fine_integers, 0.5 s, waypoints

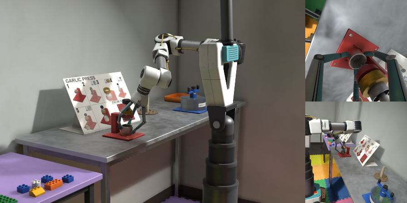R 442 110 43, 43 -1 -90, 90 -1 43, 53, tips 0 -32 199, 28 17 199, -29 17 199. Base. Camera -744 1829 551, 51 -84 -18, -85 -52 1
44175,11047,4304,19913,19587,4348,5262,0,-3189,19896,2845,1669,19919,-2868,1683,19922,0,0,0

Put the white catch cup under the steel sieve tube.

44171,11026,4144,19910,19580,4367,3818,0,-2985,19875,2589,1633,19919,-2573,1600,19936,3,98,1
